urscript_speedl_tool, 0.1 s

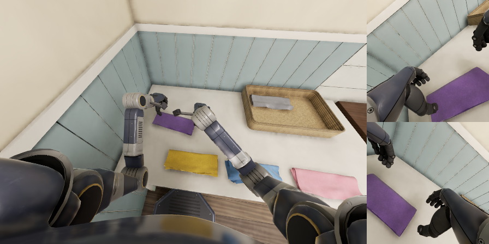R 69 527 399, -2 99 15, 16 -15 98, 62, tips 15 8 125, 21 85 125, 4 85 126, -13 86 122, -28 88 109. L -117 526 462, 11 99 12, -29 15 -95, 61, tips 15 -9 124, 21 -85 125, 4 -85 125, -13 -86 122, -27 -88 109. Base. Head 8 55. Camera 662, 0 82 57, 100 0 0

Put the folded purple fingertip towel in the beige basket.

speedl(in_tool([0.052, -0.037, 0.050, 0.00, 0.00, 0.00]), a=5) # right
rq_move(90) # right
set_thumb([0.000, 0.000, 0.000]) # right
set_index([0.000, 0.000, 0.000]) # right
set_middle([0.000, 0.000, 0.000]) # right
set_ring([0.000, 0.000, 0.000]) # right
set_little([0.000, 0.000, 0.000]) # right
speedl(in_tool([-0.054, 0.032, 0.047, 0.00, 0.00, 0.00]), a=5) # left
rq_move(91) # left
set_thumb([0.000, 0.000, 0.000]) # left
set_index([0.000, 0.000, 0.000]) # left
set_middle([0.000, 0.000, 0.000]) # left
set_ring([0.000, 0.000, 0.000]) # left
set_little([0.000, 0.000, 0.000]) # left
set_base([0.000, 0.000, 0.00])
set_head([0.00, 0.00])
